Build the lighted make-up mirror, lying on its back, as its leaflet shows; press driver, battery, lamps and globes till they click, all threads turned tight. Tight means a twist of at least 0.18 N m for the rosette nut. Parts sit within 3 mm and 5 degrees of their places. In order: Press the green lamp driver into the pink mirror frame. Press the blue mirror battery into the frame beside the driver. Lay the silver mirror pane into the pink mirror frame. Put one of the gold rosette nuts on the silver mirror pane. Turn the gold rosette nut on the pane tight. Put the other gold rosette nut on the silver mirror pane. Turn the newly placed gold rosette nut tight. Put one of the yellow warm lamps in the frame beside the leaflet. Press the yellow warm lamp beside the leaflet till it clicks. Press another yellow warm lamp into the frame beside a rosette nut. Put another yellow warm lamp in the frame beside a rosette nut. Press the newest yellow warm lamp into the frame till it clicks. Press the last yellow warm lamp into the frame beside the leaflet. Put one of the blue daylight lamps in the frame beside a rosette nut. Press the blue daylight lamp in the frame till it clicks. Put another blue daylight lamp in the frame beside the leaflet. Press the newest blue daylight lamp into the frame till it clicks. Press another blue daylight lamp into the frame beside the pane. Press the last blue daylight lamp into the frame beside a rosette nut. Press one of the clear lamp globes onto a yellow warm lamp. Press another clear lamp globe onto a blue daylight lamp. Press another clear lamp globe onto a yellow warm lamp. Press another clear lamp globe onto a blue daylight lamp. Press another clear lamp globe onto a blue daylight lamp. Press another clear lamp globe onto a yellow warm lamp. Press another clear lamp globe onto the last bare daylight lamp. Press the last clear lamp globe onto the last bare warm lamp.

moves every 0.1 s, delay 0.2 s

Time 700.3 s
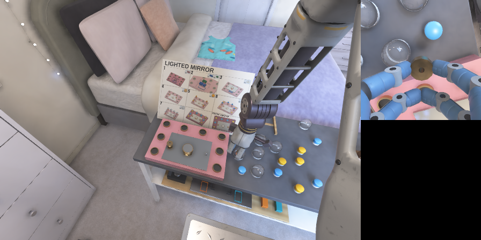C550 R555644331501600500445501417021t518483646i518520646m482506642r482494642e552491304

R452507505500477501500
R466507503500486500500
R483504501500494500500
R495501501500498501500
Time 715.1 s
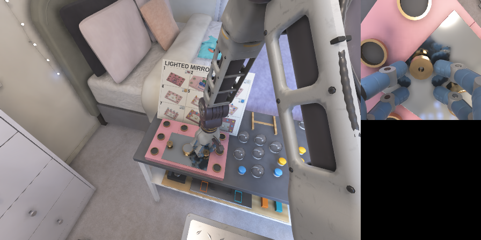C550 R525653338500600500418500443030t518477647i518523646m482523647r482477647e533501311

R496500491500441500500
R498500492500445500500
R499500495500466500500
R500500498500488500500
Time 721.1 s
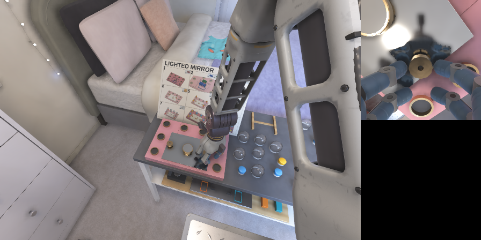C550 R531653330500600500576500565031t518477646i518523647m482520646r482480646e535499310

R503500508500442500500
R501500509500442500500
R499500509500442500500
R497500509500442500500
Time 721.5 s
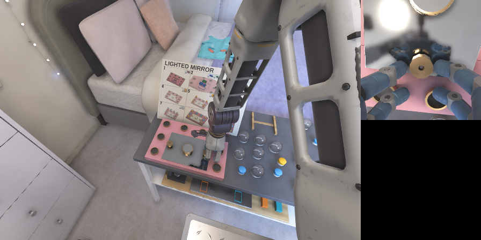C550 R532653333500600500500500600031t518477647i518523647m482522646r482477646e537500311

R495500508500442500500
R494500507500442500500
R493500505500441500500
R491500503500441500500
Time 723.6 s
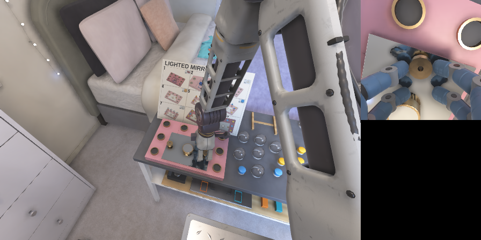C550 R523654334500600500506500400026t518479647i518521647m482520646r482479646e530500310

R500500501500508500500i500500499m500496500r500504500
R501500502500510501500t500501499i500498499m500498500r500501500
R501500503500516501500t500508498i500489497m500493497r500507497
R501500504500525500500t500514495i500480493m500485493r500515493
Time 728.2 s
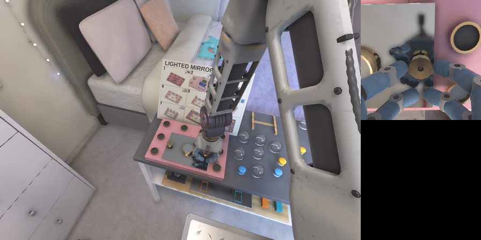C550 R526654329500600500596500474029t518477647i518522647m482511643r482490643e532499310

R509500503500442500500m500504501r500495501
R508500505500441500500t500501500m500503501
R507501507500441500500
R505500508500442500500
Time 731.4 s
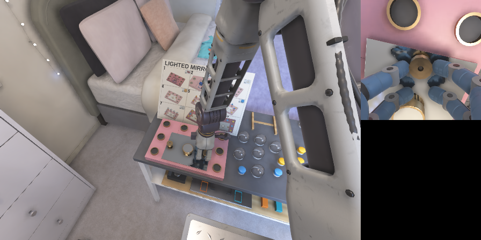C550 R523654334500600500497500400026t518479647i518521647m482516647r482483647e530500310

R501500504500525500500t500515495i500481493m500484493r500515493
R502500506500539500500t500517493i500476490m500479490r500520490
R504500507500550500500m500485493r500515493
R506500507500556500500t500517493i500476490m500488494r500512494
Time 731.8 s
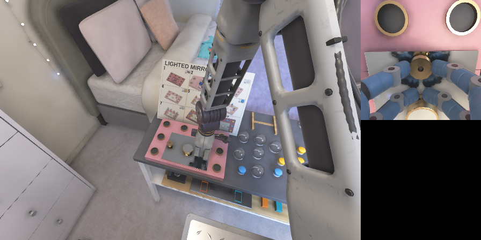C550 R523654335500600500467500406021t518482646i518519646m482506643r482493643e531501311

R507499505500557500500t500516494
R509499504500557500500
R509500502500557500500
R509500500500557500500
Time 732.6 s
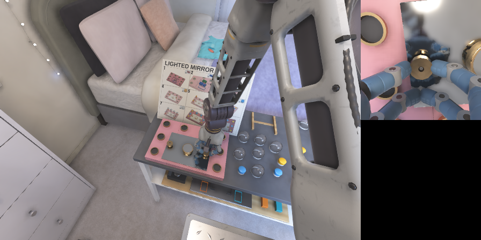C550 R530654338500600500409500543020t518483646i518519646m482505642r482494642e536501312

R505500492500557500500
R503500491500558500500
R501500491500558500500
R499500491500557500500
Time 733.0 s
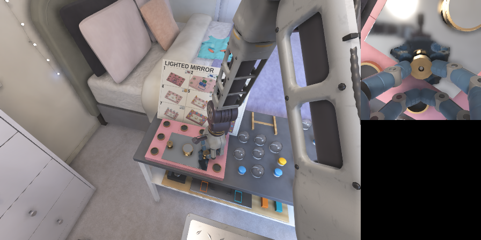C550 R532654335500600500472500596020t518483646i518519646m482505642r482494642e537500312

R497500491500557500500
R496500492500557500500
R495500493500553500500
R496500496500533500500
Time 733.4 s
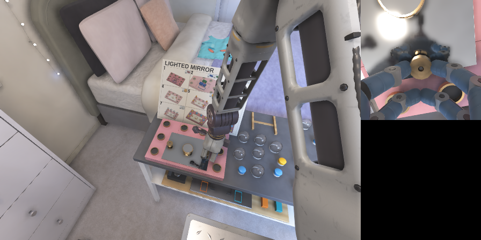C550 R531654331500600500555500584020t518483646i518519646m482505642r482494642e536500311

R499500498500512500500
hold
hold
R498500498500518500500t500520491i500472487m500484492r500516492
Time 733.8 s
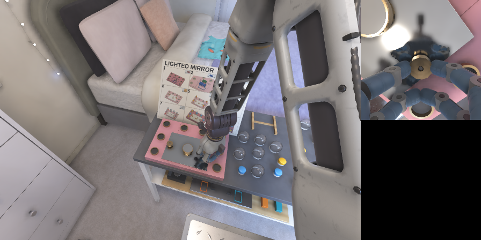C550 R530654330500600500583500556020t518482647i518518646m482505642r482494642e535499310

R495500497500537500500t500528486i500462478m500474484r500526484
R493500498500544500500t500529485i500461477m500473483r500528483
R493500499500541500500t500530484i500460476m500473482r500528482
R496500499500526500500m500473482
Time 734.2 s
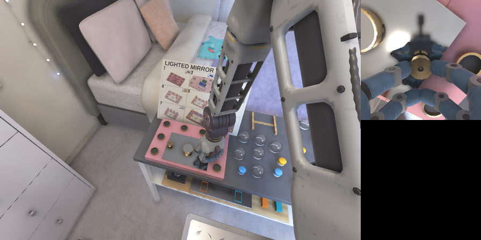C550 R529654329500600500597500524019t518483647i518518646m482504642r482494642e534499310

R499500499500510500500
hold
hold
R498499500500513500500
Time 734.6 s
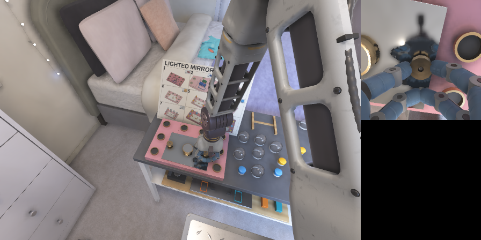C550 R527654329500600500600500493019t517483646i518518646m482504642r482494642e533499310

R496499500500525500500
R495500501500530500500
R496500501500528500500
R498500501500518500500
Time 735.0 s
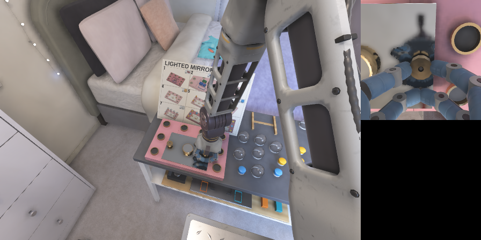C550 R526654329500600500595500470019t517483646i518518646m482504642r482494642e532499310

R499500500t502529485i499460477
Ri499460477
Ri498460476
R500500500500503500500i498460476
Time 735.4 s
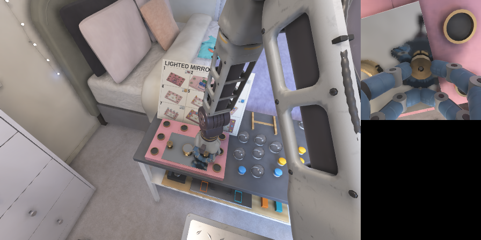C550 R525654330500600500587500451019t517483646i518518646m482504642r482494642e531500310

R499500501500510500500i498460476
R498500501500515500500i498460477
R499500501500512500500i498460477
Ri498460476
Ri498460476
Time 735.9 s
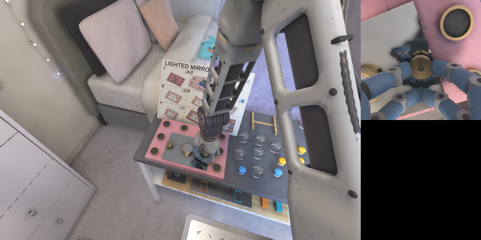C550 R525654330500600500581500441019t517483646i518518646m482504642r482494642e531500310

Ri498460476
R500499500t501523489i498468484m500479487r500522487
R500499500500497500500t501508497i499488496m500492496r500508496
R501499499500494500500t500499500i500500501m500500501r500500501
R501499499500496500500i500501500m500501500r500499500
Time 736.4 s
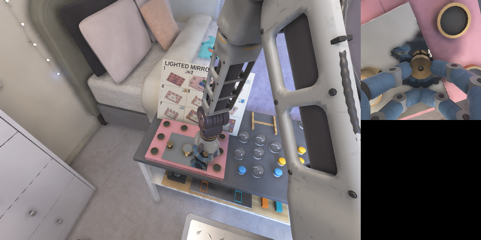C550 R525654330500600500579500438020t517483646i518518646m482504642r482494642e531500310

hold
Rt500500499i500500499m500500499r500500499
R501497500t500498499i500502499m500502499r500498499
R506489498t501494499i500506499m500510501r500490501
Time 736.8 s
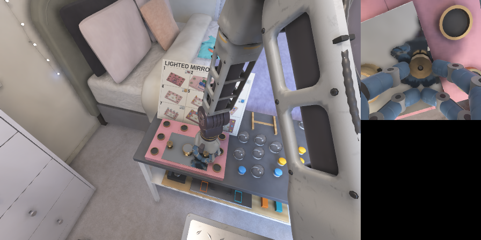C550 R525654330500600500582500443024t517480647i518521647m482506643r482492643e531499310

R514481495t501489500i500510500m500518503r500484503
R531481489t501487500i500511500m500521503r500481503
R548486482t501491500i500509500m500517502r500484502
R558491478t501497500i500505500m500511501
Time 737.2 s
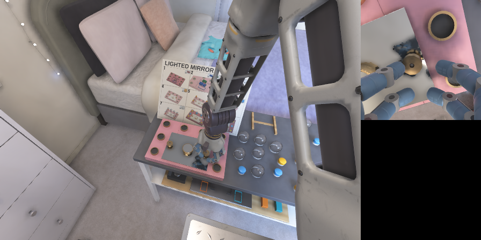C550 R529648328500600500582500443040t518472646i518527646m482518645r482481645e534496307

R561496477i500501501m500506501r500494501
R562499477500501500500
R562500477
R562499477
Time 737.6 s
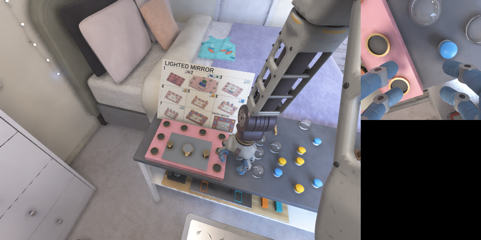C550 R554645319500600500582500443051t519466646i518533647m482532646r482468646e552490303

R562500477
R562500476
R562501477
R561503478500501500500
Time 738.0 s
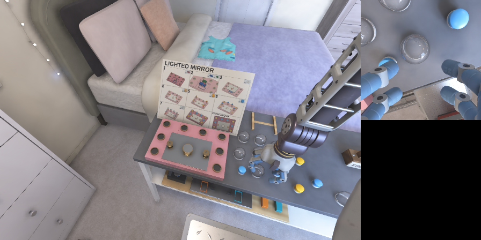C550 R581645309500600500582500442051t519466646i518533647m482533646r482467647e574489298

R558506479
R547507483
R533507488
R517505494
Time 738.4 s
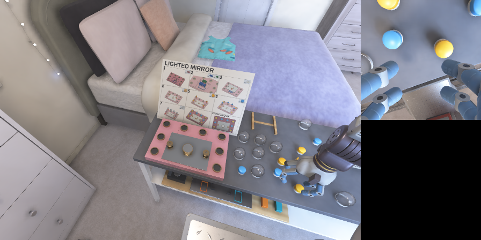C550 R605647300500600500581500441051t519466646i518533647m482533646r482467647e595491289

hold
hold
hold
R500516499t500501500i500497499m500498500r500502500
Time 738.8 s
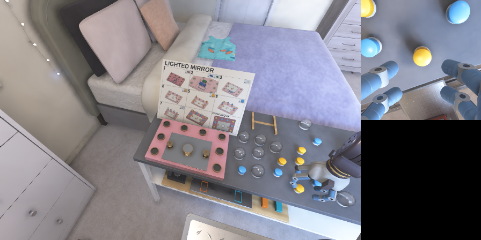C550 R612649298500600500581500441051t519466646i518533647m482533646r482467647e602493286

R500531498t500505500i500494499m500495500r500505500
R500532498t500508501i500491500m500492500r500509500
R500522499500500500500t500510500i500489500m500490500r500511500
R500512500t500511500i500488500m500489500r500512500
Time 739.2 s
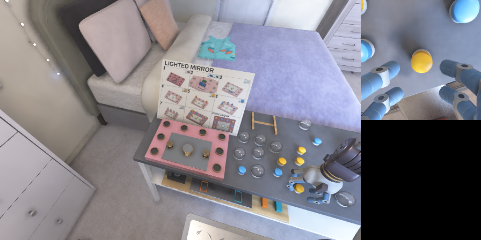C550 R612657298500600500581500441044t519469646i518529646m482530647r482470647e606499290

Rt500511500i500489500m500489500r500511500
Rt500502500i500499500m500495500r500506500
Rt500499500m500495500r500504500
Rt500511496i500483494m500488495r500513495
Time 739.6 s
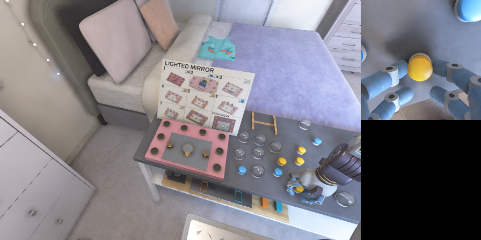C550 R612661298500600500581500441025t519479647i518520648m482517647r482483647e609505294

R500499500t500522491i500469486m500474487r500526486
R498488501t500530486i500460478m500468480r500533479
R495477502i500462478m500476485r500524484
R486470508i500461478m500476486r500524485
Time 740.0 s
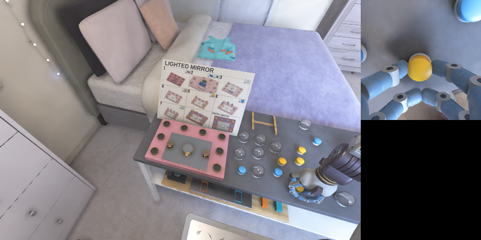C550 R612660298500600500581500441023t519480647i518519647m482506642r482495642e609504294

R478468514m500476486
R467472520
R456480526
R448489531
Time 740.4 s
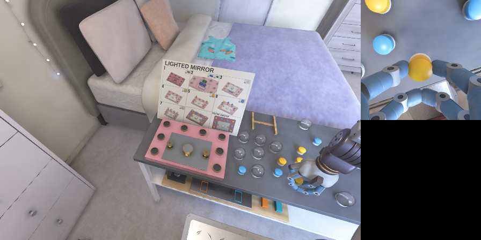C550 R604648302500600500581500441022t519481647i518519647m482505642r482496642e598494290

R445495532
R444499533
R444500532
R445500532
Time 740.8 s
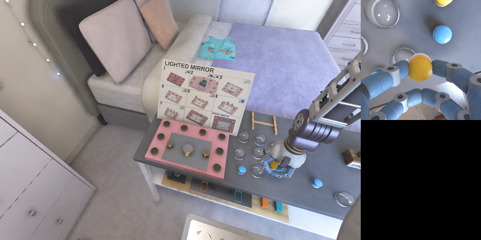C550 R582643314500600500581499442022t519481647i518519647m482505642r482495642e578489295

R445500532
R445500533
R445501532
R445500532
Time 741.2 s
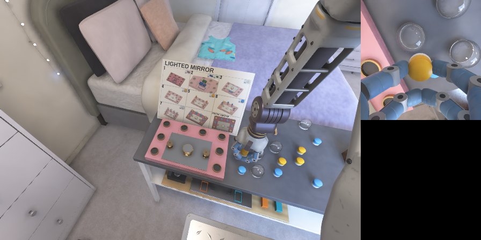C550 R558643328501600500581499442022t519481647i518519647m482505642r482495642e559490302

R445500532
R445500532
R446500532
R446500531
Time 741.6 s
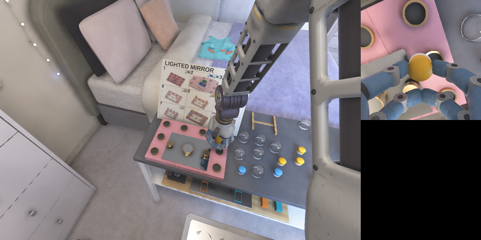C550 R537644340501600500581499441022t519481647i518519647m482505642r482495642e542493306

R446500531
R445501532
R445501532
R446503531
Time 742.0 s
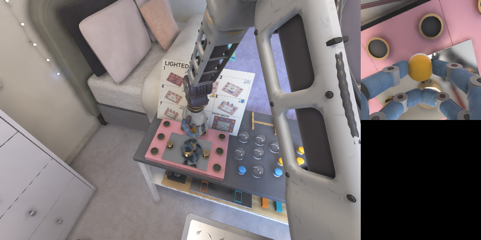C550 R511644355501600500581499441022t519481647i518519647m482505642r482495642e528500309

R448505530
R455507527
R466507520
R480506512
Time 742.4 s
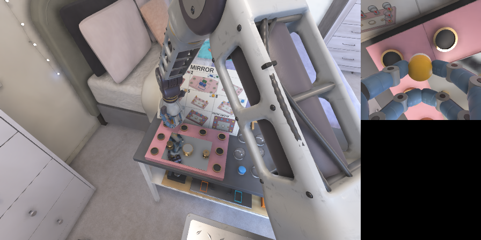C550 R487645368501600500581499441022t519481647i518519647m482505642r482495642e516510313

R492503505
hold
hold
R500508500
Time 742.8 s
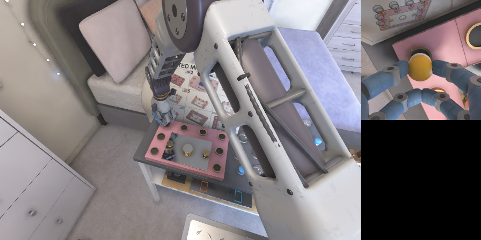C550 R480647372500600500581500441022t519481647i518519647m482505642r482495642e510517315

R500515499
R500516499
R500512500
hold
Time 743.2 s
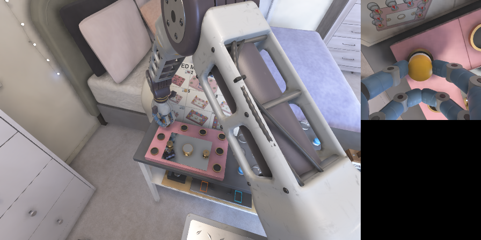C550 R480651372500600500581500441022t519481647i518519647m482505642r482495642e510519316

R500502500
hold
hold
Rt500515494i500478491m500487493r500513493
R500501500t500501500i500499500m500499500r500501500
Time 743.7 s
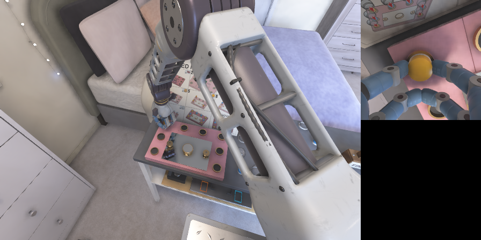C550 R480654372500600500581500441022t519481647i518519647m482505642r482495642e509521317

Rt500499500i500501500m500501500r500499500
hold
Rt500500499m500500499r500500499
R500499500t500499500i500500499m500501500r500500499
R501490499t500496499i500504499m500505500r500496500
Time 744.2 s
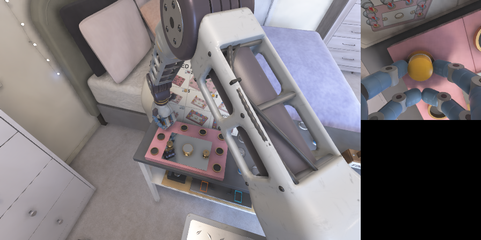C550 R480654372500600500581500441027t519478647i518521647m482507643r482493643e509521317

R503482497t500493500i500506500m500513503r500486503
R510486492t500495500i500505500m500514503r500485504
R515496489t499499500i500502500m500512503r500487503
R511504492t499502500m500507502r500492502
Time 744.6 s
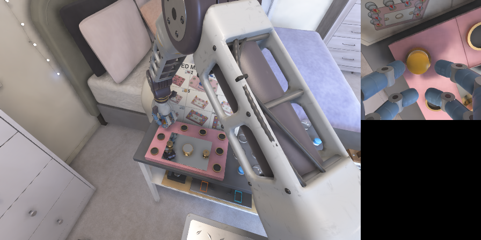C550 R480650372500600500581500441034t519474646i518524646m482512643r482489643e510518316

R504510497i500499500m500504501
R500513499
R500514498
R501514497
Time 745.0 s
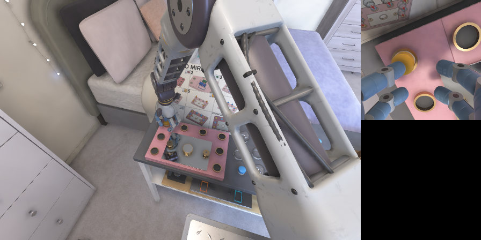C550 R484650369500600501581501441035t518475646i518526646m482524646r482475647e512515315

Rt501498502
Rt501497503
R502512497
R502511497t501493503i500503500m500504500r500496500
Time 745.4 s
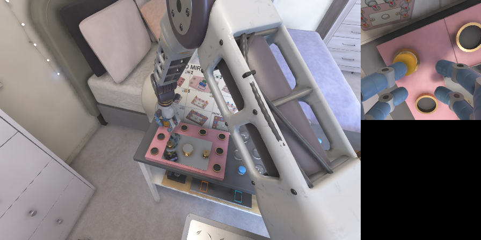C550 R484651369499600503581503442033t518476645i518525646m482525646r482475647e512515315

R503502498t501488503i500507500m500507500r500493500
R504493498t501485503i500507500m500507500r500493500
R507488498t501487503m500505500r500495500
R514487495t500497500
R530490490t499503499
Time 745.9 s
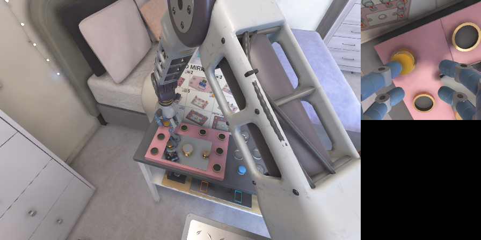C550 R485650368500600501581501442048t519467648i518531647m482530646r482470647e512514314

R545493484t499505498
R555496481
R558498480
R559499479
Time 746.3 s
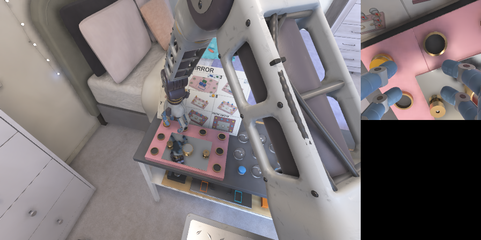C550 R497645364500600500581500441051t518465647i518533646m482533646r482467647e520507313

R558500479
R558500479
R559500479
R559500479
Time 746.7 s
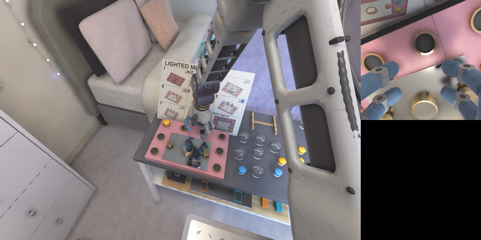C550 R522645355500600500581500441050t518467646i518533646m482533646r482467647e534500311

R559500479
R559500479
R559500479
R558500479
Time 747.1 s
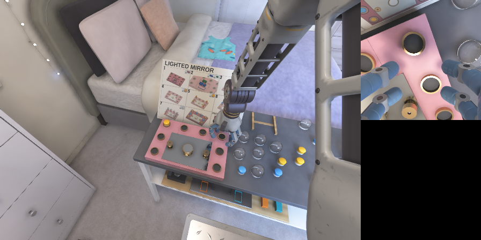C550 R548645347500600500581500441050t518467646i518533646m482533646r482467647e550496309

R558500478
R559501479
R559502479
R557504480
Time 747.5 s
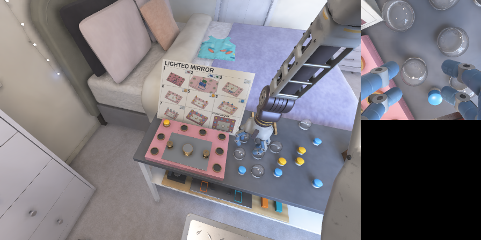C550 R573645338499600500581501441050t518467646i518533646m482533646r482467647e568494305

R554506480
R543508484
R530507489
R515504495
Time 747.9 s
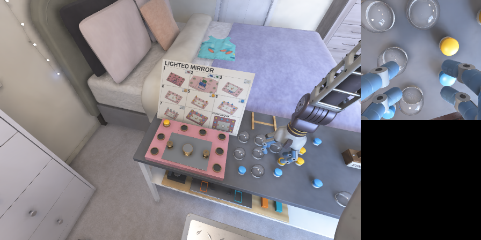C550 R595646330499600500581501441050t518467646i518533646m482533646r482467647e585495300

hold
hold
hold
R500517499t500501500i500498500m500499500r500502500
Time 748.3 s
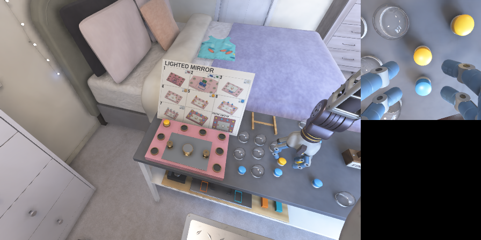C550 R606648326500600500581500441050t518467646i518533646m482533646r482467647e591497299

R501532497t500505500i500495500m500495500r500505500
R501533498t500508500i500492500m500492500r500509500
R500522499t500510500i500490500m500489500r500511500
R500512500t500511500i500489500m500488500r500512500
